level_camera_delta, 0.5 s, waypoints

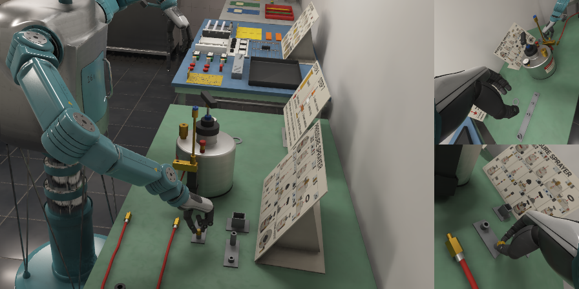R 2 829 1009, 4 100 1, 97 -5 25, 1, tips 15 34 124, 16 57 126, 7 44 69. L -113 484 1631, 0 100 0, -81 0 58, 39, tips 15 -20 124, 23 -74 126, 6 -74 125. Base. Camera 868, 3 48 88, 100 -6 0

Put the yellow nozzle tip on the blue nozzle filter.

R500486500500500500499t500506499i500494498m500501496 L499500500500500500501t500500500i500500500m500500500 B500501500
